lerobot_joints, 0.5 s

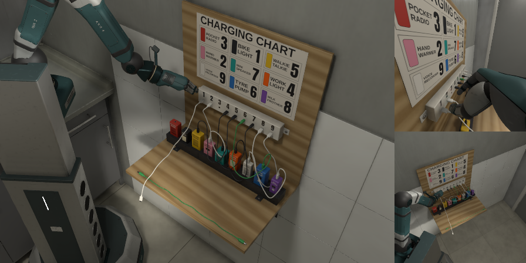R joints 89 21 132 -32 50, 107 -546 1141, 47 -48 -74, -60 -79 13, 14, tips 15 26 124, 15 68 126, 7 43 74. Torso joints 784. Base. Camera -1053 -638 1989, 74 4 -67, 6 -100 0
{"j1.pos": 88.8, "j2.pos": 21.3, "j3.pos": 131.7, "j4.pos": -32.1, "j5.pos": 50.4, "grip.pos": 15, "thumb_x.pos": 15.0, "thumb_y.pos": 25.9, "thumb_z.pos": 123.9, "index_x.pos": 15.3, "index_y.pos": 67.6, "index_z.pos": 125.5, "middle_x.pos": 6.6, "middle_y.pos": 43.1, "middle_z.pos": 74.2, "t1.pos": 784.3, "forward.pos": 0.0, "left.pos": 0.0, "turn_left.pos": 0.0}

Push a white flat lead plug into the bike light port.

{"j1.pos": 88.8, "j2.pos": 21.2, "j3.pos": 131.7, "j4.pos": -32.0, "j5.pos": 50.2, "grip.pos": 15, "thumb_x.pos": 14.9, "thumb_y.pos": 26.0, "thumb_z.pos": 123.9, "index_x.pos": 14.7, "index_y.pos": 67.6, "index_z.pos": 125.2, "middle_x.pos": 6.6, "middle_y.pos": 43.2, "middle_z.pos": 74.3, "t1.pos": 784.3, "forward.pos": -4.2, "left.pos": 0.0, "turn_left.pos": 0.4}
